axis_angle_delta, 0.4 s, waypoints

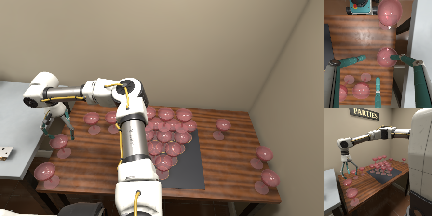R 541 193 918, 0 -1 -100, 51 86 -1, 88, tips 0 -50 199, 44 25 200, -44 25 200. Base. Camera -76 -215 1733, 71 -4 -70, 1 -100 7

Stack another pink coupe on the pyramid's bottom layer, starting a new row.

position: -1.0 3.7 -1.6; rotation: 0.73 -0.67 0.11 0.4; gripper: 8.8; thumb: 0.0 0.0 0.0; index: 0.1 0.0 0.0; middle: 0.0 0.0 0.0
base: 0.0 0.0 0.0
